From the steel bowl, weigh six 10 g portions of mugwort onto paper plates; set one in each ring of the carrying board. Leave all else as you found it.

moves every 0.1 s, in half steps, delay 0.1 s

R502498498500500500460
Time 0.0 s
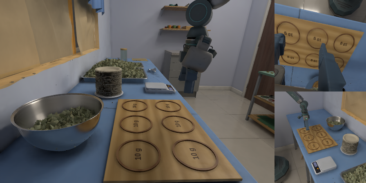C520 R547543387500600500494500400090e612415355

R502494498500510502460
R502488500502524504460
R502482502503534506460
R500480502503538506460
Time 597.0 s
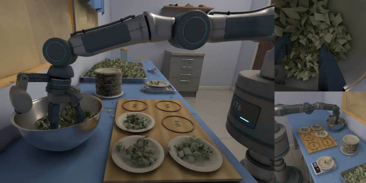C520 R437573356487598485435480427078e538490380

R516510515499500501469
R520502517
R520506517500500500482
R519504515
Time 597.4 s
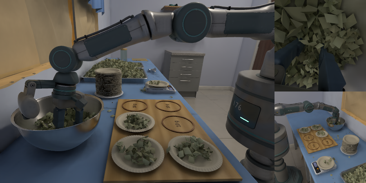C520 R439577358487598484435479427041e538485381

R519506515500500500480
R519506518
R516506515
hold
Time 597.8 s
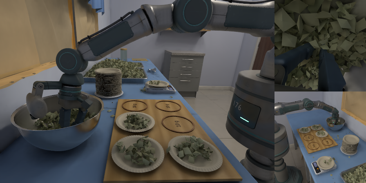C520 R442579361486598484435479427012e538478382

hold
R504500499
R504484499497500503500
R501456499491500508500
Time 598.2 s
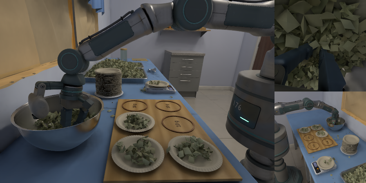C520 R443579362486598484435479427012e538477383

R499428499488500513500
R499420499485500513500
R497430500489508515500
R491448502498522515500
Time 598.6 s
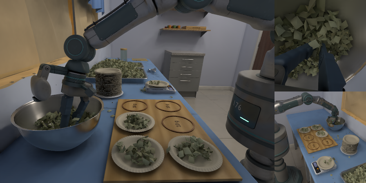C520 R442566361478595476437468429012e540463385

R490460501503530519500
R487464501503534520500
R486464504500532521500
R488462503498532522500
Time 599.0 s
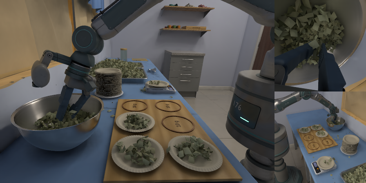C520 R440559362462591482429459443012e544450384

R487462501496530524500
R487462502493528526500
R487462502490526527500
R488464503487526527500
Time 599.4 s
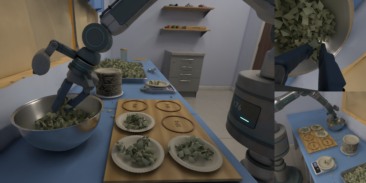C520 R437552362445582488427445460012e548442381

R487462501485524526500
R487462502482522528500
R487460502479520527500
R489462503477518527500
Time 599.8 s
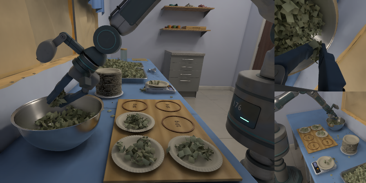C520 R434544362429569490434428479012e550437380

R491468502481512523500
R496482501490506512500
R500494500
hold
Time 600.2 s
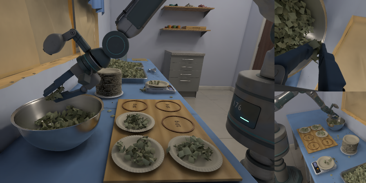C520 R432540362420559488442419491012e551435381

hold
hold
hold
hold
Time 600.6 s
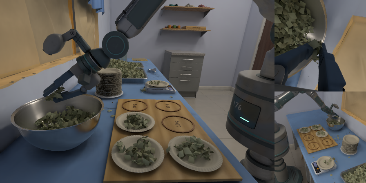C520 R432540362420559488442419491012e551435381

hold
hold
hold
hold
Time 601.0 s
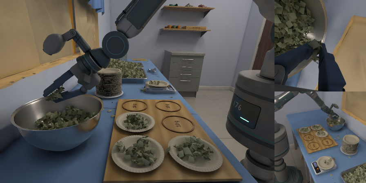C520 R432540362420559488442419491012e551435381

hold
hold
hold
hold
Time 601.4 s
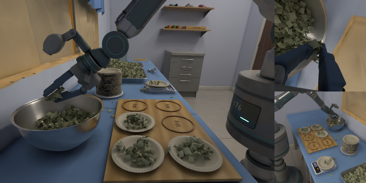C520 R432540362420559488442419491012e551435381

hold
hold
hold
R503474490
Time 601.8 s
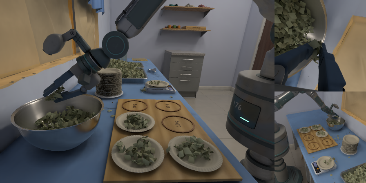C520 R432540362420559488442419491012e551435381

R504458484
R501482504
R500524528
R500514514
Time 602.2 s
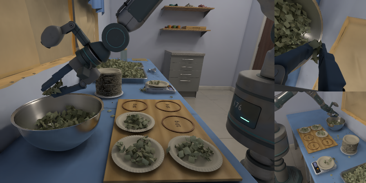C520 R432537361420559488442419491012e553432380

R503472480
R506480489
R501524520
R498538526
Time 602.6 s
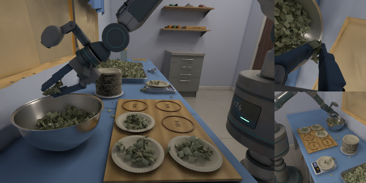C520 R432536361420559488442419491012e553432380

R500512498
R506492485
hold
hold
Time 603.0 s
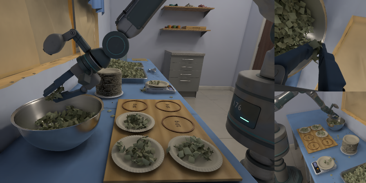C520 R432540362420559488442419491012e551435381

hold
hold
hold
hold
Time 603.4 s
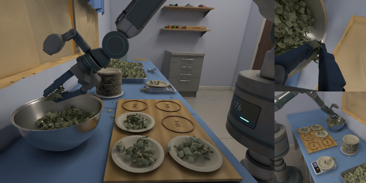C520 R432540362420559488442419491012e551435381

hold
hold
hold
hold
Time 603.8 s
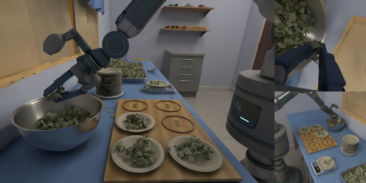C520 R432540362420559488442419491012e551435381

hold
hold
hold
hold
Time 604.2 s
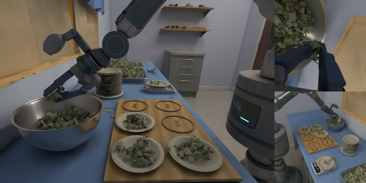C520 R432540362420559488442419491012e551435381

hold
hold
hold
hold
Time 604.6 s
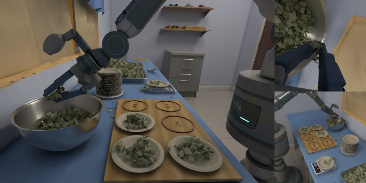C520 R432540362420559488442419491012e551435381

hold
hold
hold
hold
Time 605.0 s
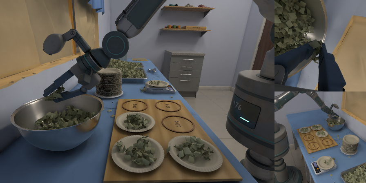C520 R432540362420559488442419491012e551435381

hold
hold
hold
hold
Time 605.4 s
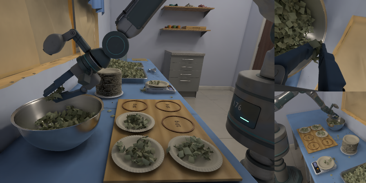C520 R432540362420559488442419491012e551435381

hold
hold
hold
hold
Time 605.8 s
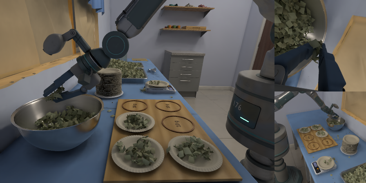C520 R432540362420559488442419491012e551435381

hold
hold
hold
hold
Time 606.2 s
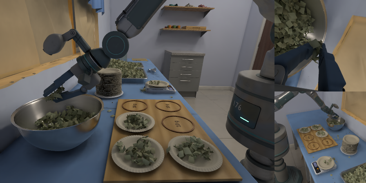C520 R432540362420559488442419491012e551435381

hold
hold
hold
hold
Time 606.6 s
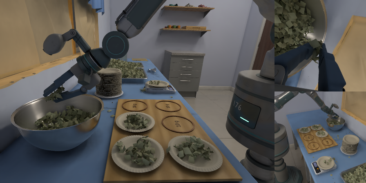C520 R432540362420559488442419491012e551435381

hold
hold
hold
hold
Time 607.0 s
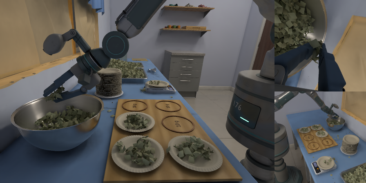C520 R432540362420559488442419491012e551435381

hold
hold
hold
hold
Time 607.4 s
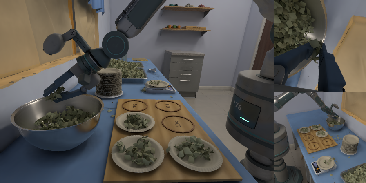C520 R432540362420559488442419491012e551435381

hold
hold
hold
hold
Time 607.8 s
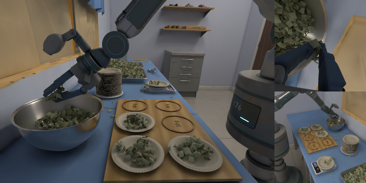C520 R432540362420559488442419491012e551435381

hold
hold
hold
hold
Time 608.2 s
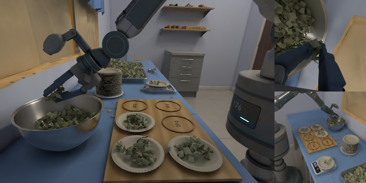C520 R432540362420559488442419491012e551435381

hold
hold
R502496500500500500508
hold
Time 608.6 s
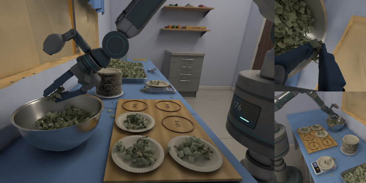C520 R432540362420559488442419491012e551435381

hold
hold
hold
hold
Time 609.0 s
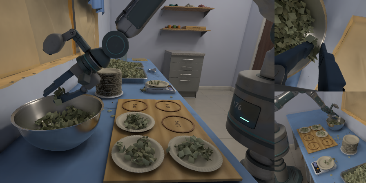C520 R432540362420559488442419491020e551435381

hold
hold
R502498500500500500492
hold
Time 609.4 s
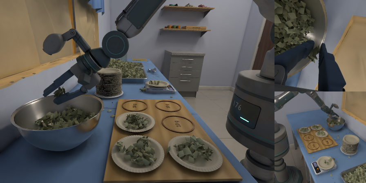C520 R432540362420559488442419491020e551435381

hold
hold
hold
hold
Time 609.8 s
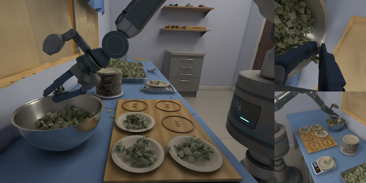C520 R432540362420559488442419491012e551435381

hold
R504494513500502500500
R506492525500504500500
R508488546500506500500
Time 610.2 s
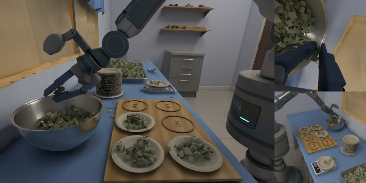C520 R432540363420559489442419492012e551435381

R510488560500508500500
R514484580500510500500
R519482590500512500500
R522480596500514500500
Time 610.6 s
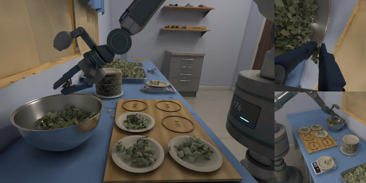C520 R434537376420559493441419495012e552432386

R524480594500514500500
R526480595500514500500
R528480595500514500500
R530480594500514500500
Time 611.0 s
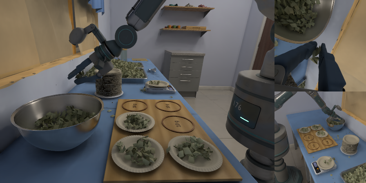C520 R438534395419559500441419501012e555427394

R534482591500514500500
R536480590500514500500
R537480590502514500500
R539478589502514500500
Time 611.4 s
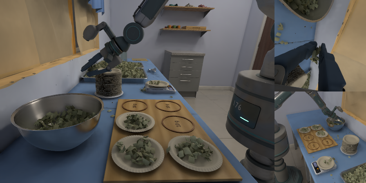C520 R445531413420559508441419506012e559422401

R543482588500514500500
R545480587500516500500
R547480586500516500500
R549478582502516500500
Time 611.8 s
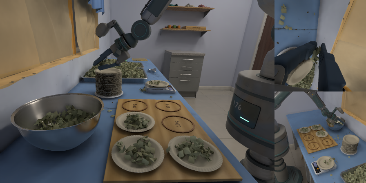C520 R453527431421559516442419512012e564417408

R551482583502514500500
R555486581500514500500
R558492582500516500500
R559502578500516500500
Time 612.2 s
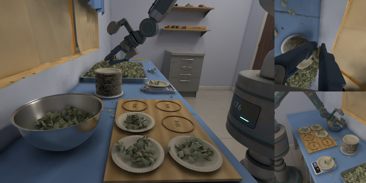C520 R463525448423559523444419518012e570413415

R558510576502516499500
R560520572502516499500
R563526570502516499500
R565530568500514500500
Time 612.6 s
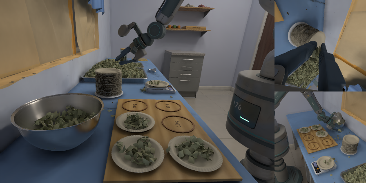C520 R474527463425559531446419523012e574412421

R567532566500514500500
R568532563500516500500
R568532560502516499500
R570532558502516499500
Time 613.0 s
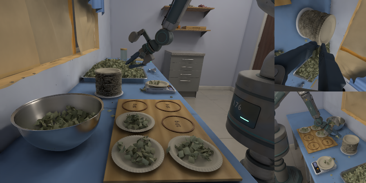C520 R487534476429559538449419529012e575414428

R572534558500516500500
R574534556500516500500
R574534555500514500500
R575534550502516499500
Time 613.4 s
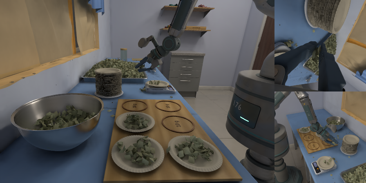C520 R501542488433559546452419534012e577417436

R577534549502516499500
R579534545502516499500
R582536545500516500500
R580534542500516500500
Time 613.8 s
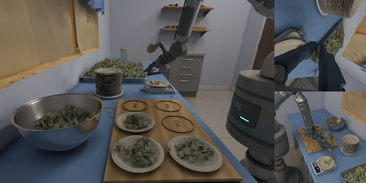C520 R516549498439559552455419538012e579421444

R579538537500516500500
R566544529500512500500
R549550519499510499500
R528540508490506487500
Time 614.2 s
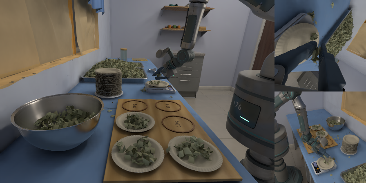C520 R530558506443559557459419543012e581426453

R514522497480502478504
R507506493472500474500
R507502493471500473520
R500496500471500473500
